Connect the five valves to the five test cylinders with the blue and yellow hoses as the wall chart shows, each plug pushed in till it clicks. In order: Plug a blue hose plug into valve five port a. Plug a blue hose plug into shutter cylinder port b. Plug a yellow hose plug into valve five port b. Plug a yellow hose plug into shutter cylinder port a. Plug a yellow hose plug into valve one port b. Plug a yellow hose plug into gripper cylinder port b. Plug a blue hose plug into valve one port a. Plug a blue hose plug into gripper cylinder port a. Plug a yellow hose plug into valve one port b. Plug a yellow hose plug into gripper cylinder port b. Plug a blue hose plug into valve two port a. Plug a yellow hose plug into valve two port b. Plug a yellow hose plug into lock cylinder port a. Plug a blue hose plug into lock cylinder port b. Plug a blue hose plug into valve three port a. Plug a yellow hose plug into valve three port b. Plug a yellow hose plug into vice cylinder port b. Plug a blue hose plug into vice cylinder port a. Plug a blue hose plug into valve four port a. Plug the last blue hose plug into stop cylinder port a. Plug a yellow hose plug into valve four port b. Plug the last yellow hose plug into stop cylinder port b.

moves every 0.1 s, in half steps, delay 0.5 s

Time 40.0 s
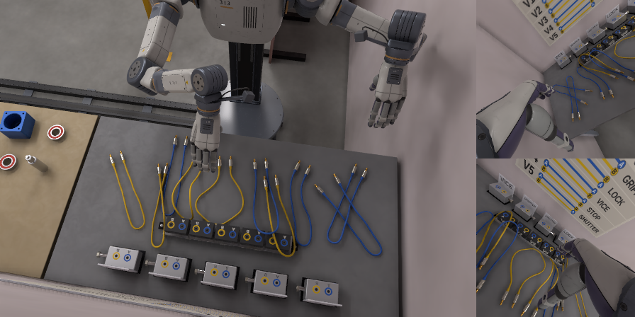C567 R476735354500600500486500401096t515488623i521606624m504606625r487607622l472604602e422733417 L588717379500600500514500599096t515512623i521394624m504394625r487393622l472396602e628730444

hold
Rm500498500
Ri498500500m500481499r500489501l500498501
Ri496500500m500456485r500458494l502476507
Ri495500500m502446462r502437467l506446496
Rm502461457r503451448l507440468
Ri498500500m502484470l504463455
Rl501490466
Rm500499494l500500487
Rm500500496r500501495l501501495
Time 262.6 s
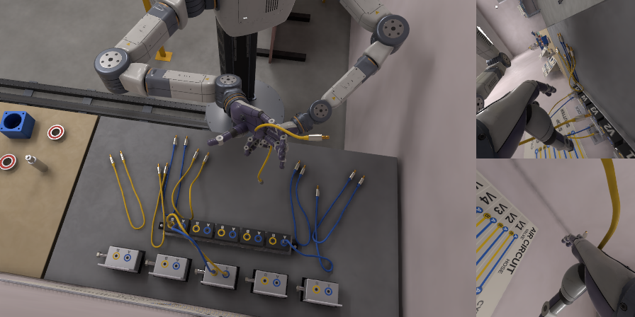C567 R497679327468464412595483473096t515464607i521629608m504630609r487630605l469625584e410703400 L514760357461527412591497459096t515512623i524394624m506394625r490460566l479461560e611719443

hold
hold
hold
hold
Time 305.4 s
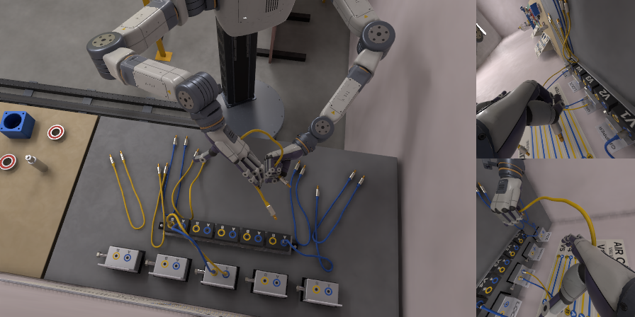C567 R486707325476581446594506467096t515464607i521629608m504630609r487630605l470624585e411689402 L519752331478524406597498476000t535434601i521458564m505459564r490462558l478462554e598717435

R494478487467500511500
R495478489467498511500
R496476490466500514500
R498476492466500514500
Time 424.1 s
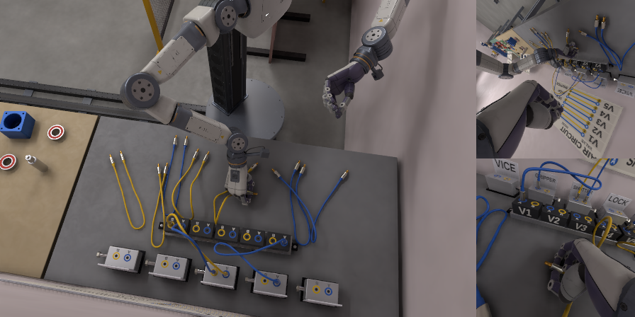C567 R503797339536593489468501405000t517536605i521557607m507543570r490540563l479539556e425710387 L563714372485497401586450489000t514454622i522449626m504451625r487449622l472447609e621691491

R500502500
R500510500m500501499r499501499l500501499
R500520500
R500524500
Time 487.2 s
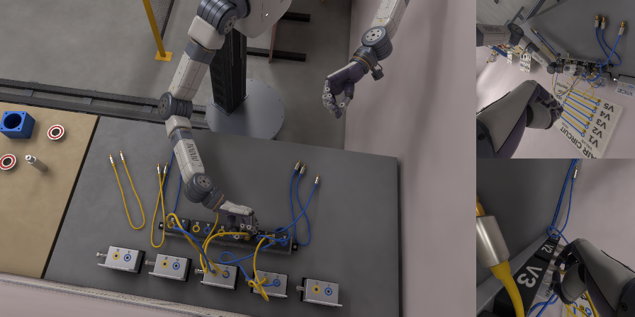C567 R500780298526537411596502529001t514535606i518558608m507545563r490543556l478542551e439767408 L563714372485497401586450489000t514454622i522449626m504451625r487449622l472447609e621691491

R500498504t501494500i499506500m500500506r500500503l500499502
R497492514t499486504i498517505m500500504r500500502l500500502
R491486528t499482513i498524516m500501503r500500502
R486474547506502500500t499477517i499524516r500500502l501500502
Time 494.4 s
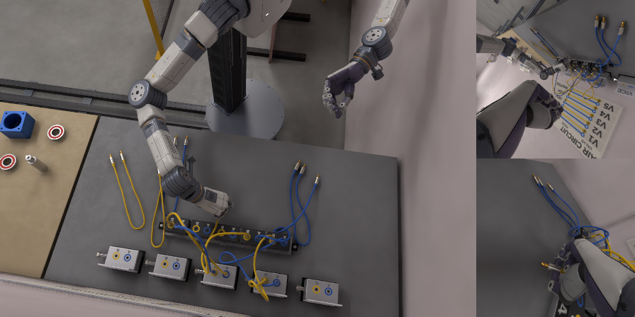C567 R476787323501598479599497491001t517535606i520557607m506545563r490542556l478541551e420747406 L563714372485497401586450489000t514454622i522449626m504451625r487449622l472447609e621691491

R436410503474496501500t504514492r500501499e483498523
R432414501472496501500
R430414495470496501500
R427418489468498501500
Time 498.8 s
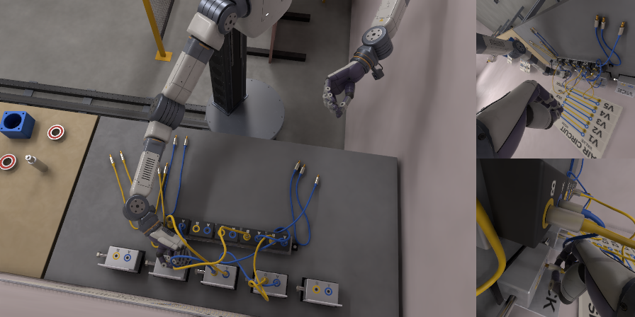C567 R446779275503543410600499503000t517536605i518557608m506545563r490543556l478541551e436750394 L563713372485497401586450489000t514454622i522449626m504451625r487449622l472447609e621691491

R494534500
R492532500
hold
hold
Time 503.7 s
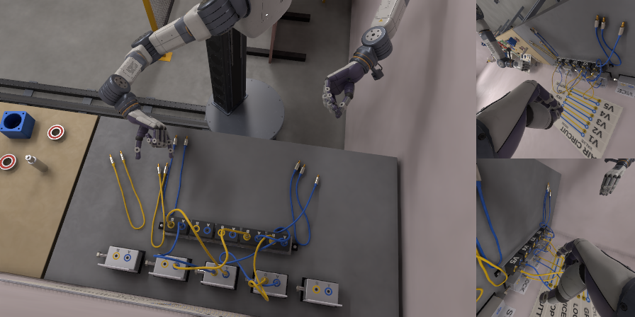C567 R430746356503544410600499503058t515497624i515597625m506544575r490540566l479539560e412760467 L563714372485497401586450489000t514454622i522449626m504451625r487449622l472447609e620691491

B450468497
B457472498
B467479498
B478487499
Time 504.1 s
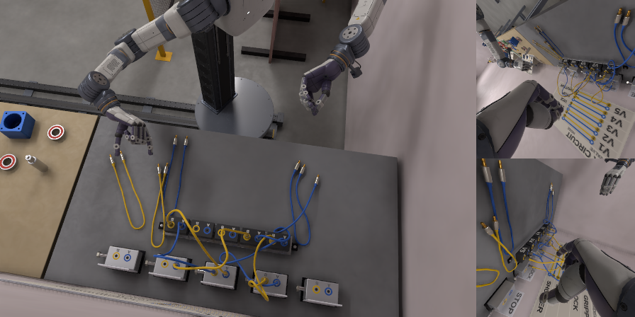C567 R411746359502544410600499502058t515497624i515597625m506544575r490540566l479539560e394760470 L543714375484497401586450488000t514454622i522449626m504451625r487449622l472447609e602691494

hold
hold
hold
hold
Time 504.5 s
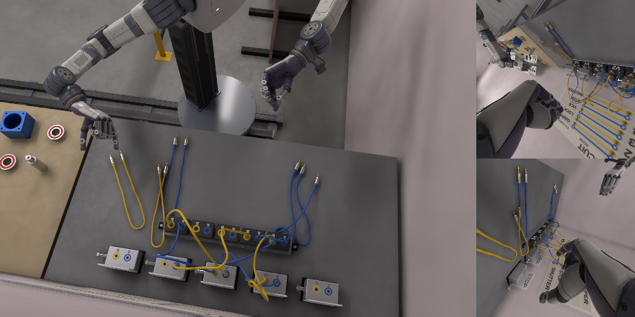C567 R385747363502544410600499502058t515497624i515597625m506544575r490540566l479539560e369760475 L518713378484497401585449488000t514454622i522449626m504451625r487449622l472447609e578691497

hold
hold
hold
hold
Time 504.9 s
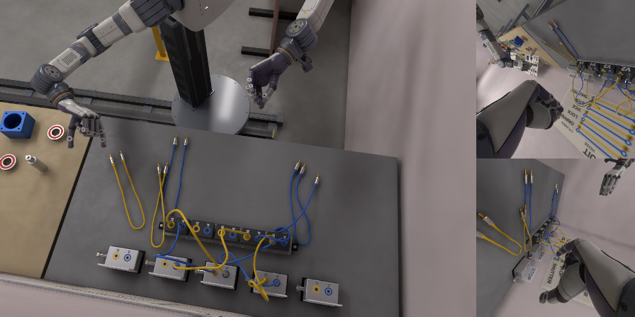C567 R379746365502544410600499502058t515497624i515597625m506544575r490540566l479539560e363760476 L511713380484497401585449488000t514454622i522449626m504451625r487449622l472447609e572691498

hold
hold
R502500500t500502500i500498500
R518504499502500498500t500509498i500489494
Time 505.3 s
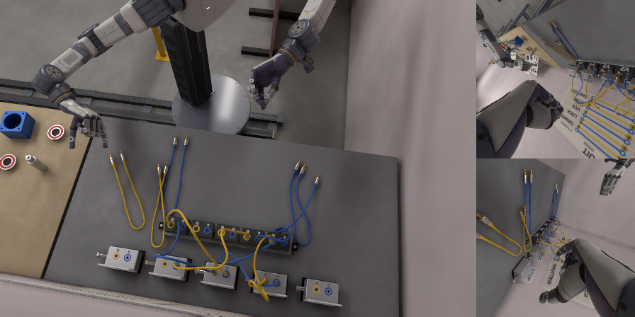C567 R379746365502544410600499501058t515497624i515597625m506544575r490540566l479539560e363760476 L512713379484497401585449487000t514454622i522449626m504451625r487449622l472447609e572691498

R542506495506502498500t500512492i500487490
R566510492512504495500t500514485i501486483
R583512489516504493500t501510485i502490488
R597516488519506491500t502511490i502490493
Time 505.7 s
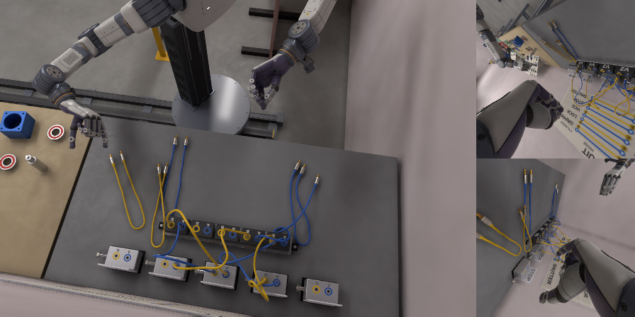C567 R379746365502544410600499501058t515497624i515597625m506544575r490540566l479539560e363760476 L512714379484497401585450487000t514454622i522449626m504451625r487449622l472447609e572691498

R607516487521506491500t501511496i501491499
R611516487525506488500t500508499i500495500
R613516485527506488500t500508499i500495500
R613518485529508486500t499497499i500498499m500500499
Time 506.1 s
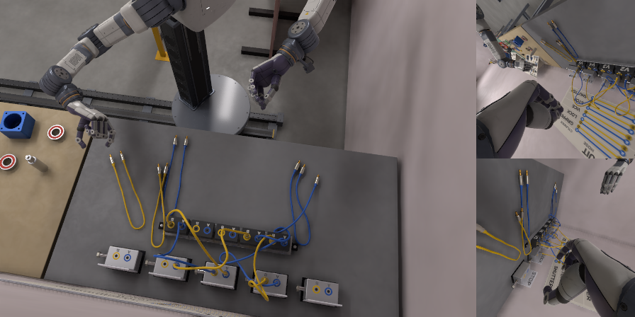C567 R384747364501546411600498500040t515508619i515583617m506544575r490540566l479539560e363760476 L512714379484497401585450488000t514454622i522449626m504451625r487449622l472447609e572691498

R613518485531510486500t500501499i501494498m500500497r500500498l500500498
R611518485531510484500t501500500i500498500m500500499r500499500l501500500
R613518485531510484500t501503501m500500501r500500501l500500501
R611518485533510484500t500501500i500500501r500500501l500500501
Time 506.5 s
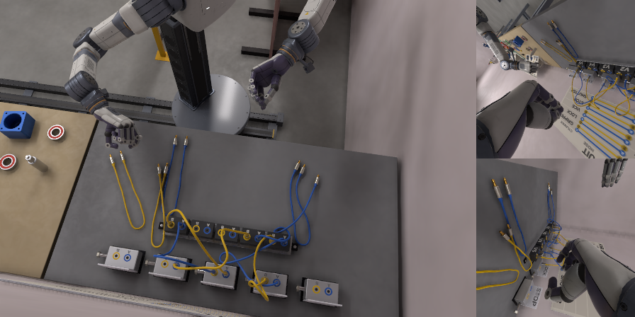C567 R408752362501561420599491495018t517523607i517569608m506544575r490540566l479539560e360758468 L512714379484497401585450488000t514454622i522449626m504451625r487449622l472447609e572691498

R611518483533508486500t500506498i501494498m500500499r500501498l500500498
R611520483533508486500t500502500i500500501m500500501r500500499l501500500
R611520485533508486500i500502501m500500501r500500501
R613520485536504492500r500500501l500500501
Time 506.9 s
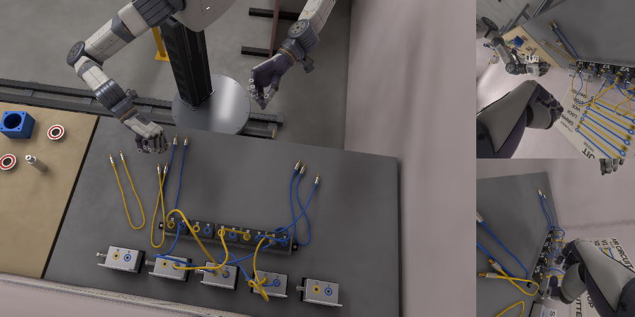C567 R431756359503576435598484486014t517525606i518565607m506544573r490540565l479539559e359755449 L512714379484497401585450488000t514454622i522449626m504451625r487449622l472447609e572691498

R609520485536500496500
R597518484530500498500
R579516487524502499500
R569514488522502499500e565504450
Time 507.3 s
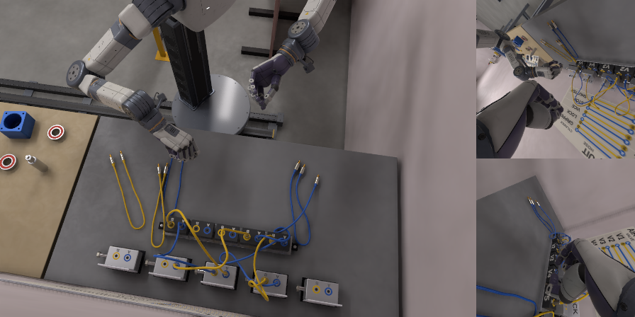C567 R454761356507588454595479475008t517530605i518562607m506543573r490540565l479539559e365751427 L512714379484497401585450488000t514454622i522449626m504451625r487449622l472447609e572691498

R579516487526500498500e598558462
R599520486528498498500e624576466
R611522485528498500500
R615524485526498500500
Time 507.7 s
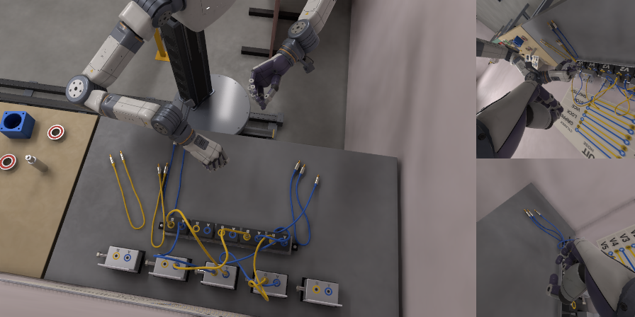C567 R476765354509597476593483468011t517528606i518566608m506544574r490540566l479539560e375739404 L512714379484497401585450488000t514454622i522449626m504451625r487449622l472447609e572691498

R615524487524500499500
R612524489522500499500
R612526489514500499500
R611528487
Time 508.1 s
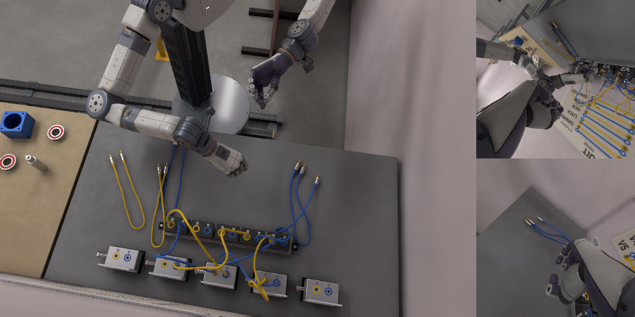C567 R492769352509599493593489465011t517528606i518566608m506544574r490540566l479539560e393746395 L511713379484497401585449488000t514454622i522449626m504451625r487449622l472447609e572691498

R611530487
R610530489
R600530492
R588530493
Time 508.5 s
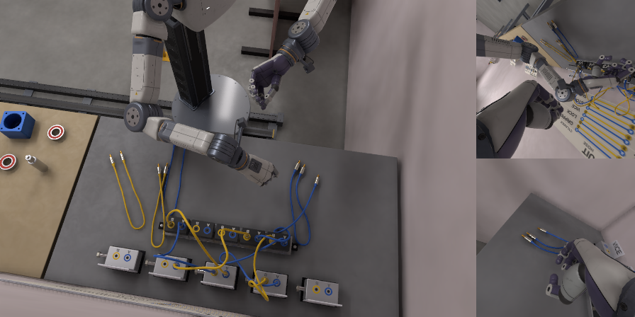C567 R515774350509599511593496465011t517528606i518566608m506544574r490540566l479539560e421752390 L512714379484497401585450488000t514454622i522449626m504451625r487449622l472447609e572691498

R572530492
R560528492
R542526495
R526522498
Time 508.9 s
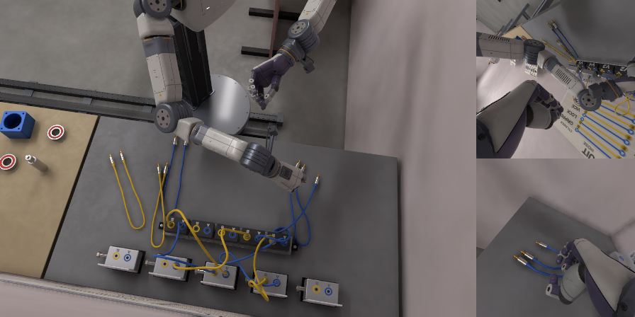C567 R538780347508599514594497465011t517528606i518566608m506544574r490540566l479539560e444750391 L512714379484497401585450488000t514454622i522449626m504451625r487449622l472447609e572691498

R512516499
hold
hold
hold
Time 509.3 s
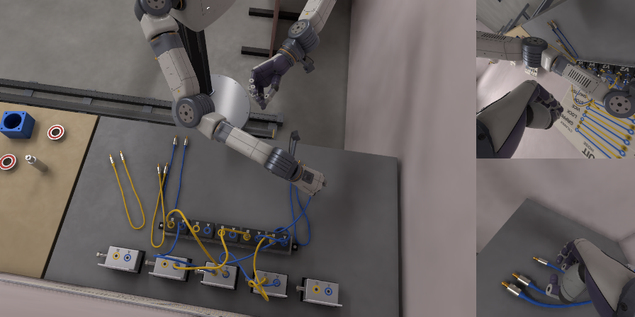C567 R554785346509599514594497465011t517528606i518566608m506544574r490540566l479539560e461746394 L512714379484497401585450488000t514454622i522449626m504451625r487449622l472447609e572691498

hold
R508514504t501502500i500498500
R513528509t500502499i500497499m500500499
R515538511t500501500i500499500m500500499
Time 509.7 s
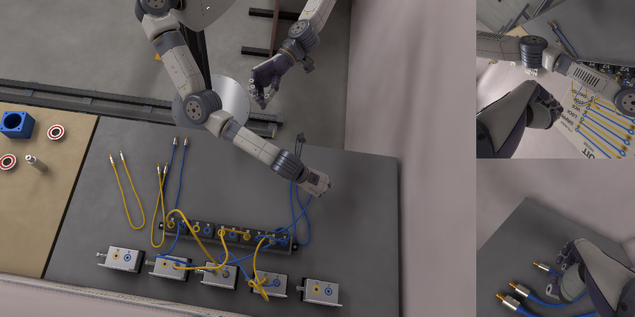C567 R558789346509599514593496465011t517528606i518566608m506544574r490540566l479539560e466744396 L512714379484497401585450488000t514454622i522449626m504451625r487449622l472447609e572691498

R511538509500502502500t500503499i500497499r500500499l500500499
R508530505t500500501i499500500m500500501r500499500l501500500
R504520504i499500500r500500501
R502510502i500501500r500500501
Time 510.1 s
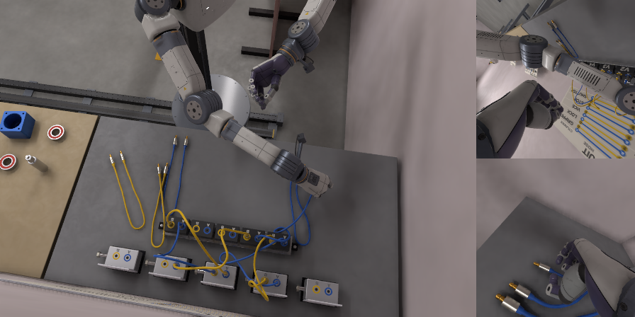C567 R559790346509599513593496464010t517529606i518565608m506544574r490540566l479539560e466745396 L512714379484497401585450488000t514454622i522449626m504451625r487449622l472447609e572691498

hold
hold
Rt500505500i500495500
hold
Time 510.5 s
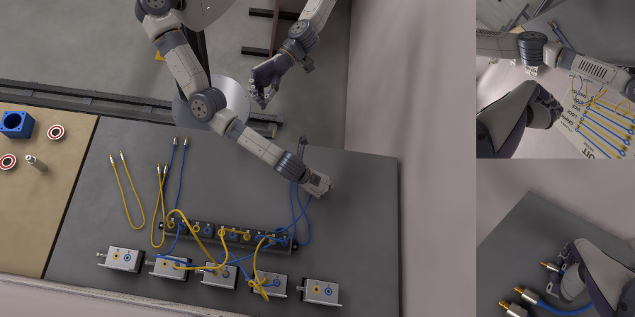C567 R561797348508599514593497464007t517531606i518563608m506543574r490540566l479539559e469745398 L512714379484497401585450488000t514454622i522449626m504451625r487449622l472447609e572691498

Ri500495500
Rt500497500i500499500
Rt501503498i501494497m500500498r500500498l500500499
Rt501509495i502489493m500500497r500500497l500500497
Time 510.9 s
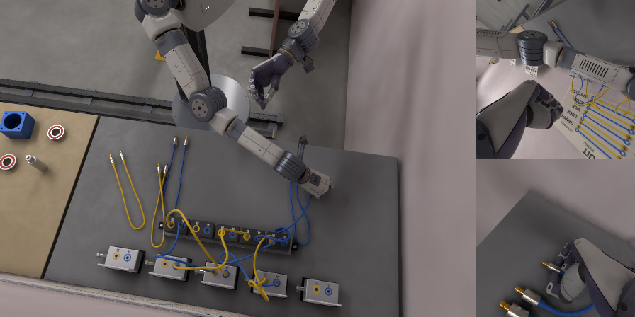C567 R561797348508599513593497464008t517531606i518564608m506543574r490540566l479539560e470746399 L512714379484497401585450488000t514454622i522449626m504451625r487449622l472447609e572691498

Rt502514493i503487492m500500497r500500497
Rm500500497r500500497l501500497
Rt502513494i502487493m500500497r500500497
Ri499486493m500500497r500500497l501500498
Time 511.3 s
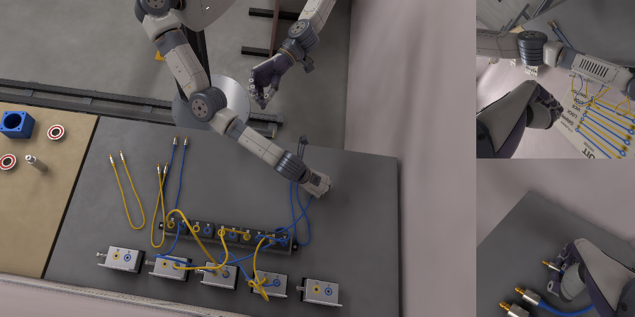C567 R561798348508599513593497464003t517533606i518560608m506543574r490540566l479539560e470746399 L512714379484497401585450488000t514454622i522449626m504451625r487449622l472447609e572691498

R500496500m500500497r500500497l500500498
R500492500i503486492m500500497l500500498
R500488500m500500497r500501497l500501498
R500480500
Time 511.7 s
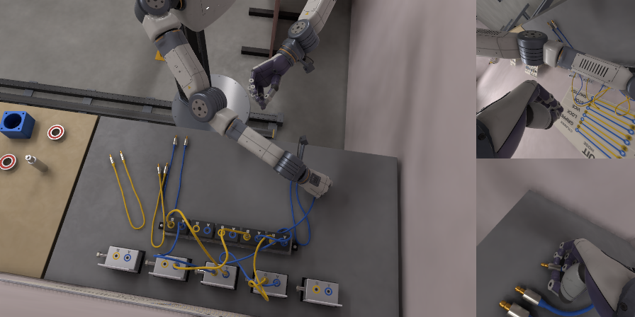C567 R561798348508599513593497464000t517536604i523558607m506543570r490540562l479539556e469746399 L512714379484497401585450487000t514454622i522449626m504451625r487449622l472447609e572691498

R500474500m500501498l500501499
R500480500
Rm500501498r499501499l500501499
hold
